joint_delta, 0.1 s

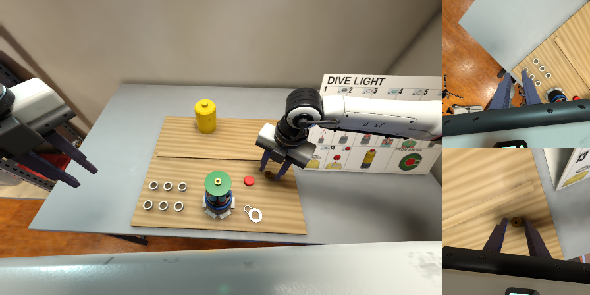R joints 77 45 -92 117 -104 84 -71, 383 -167 842, 0 0 -100, -59 -81 0, 42. L joints 141 67 -123 136 -67 88 114, 300 265 1025, 0 0 -100, 78 -63 0, 25. Torso joints 365. Base. Head -2 55. Camera 142 -3 1323, 57 -2 -82, -4 -100 0

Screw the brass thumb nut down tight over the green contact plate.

R488497493493484489499500 B500500500 E501500
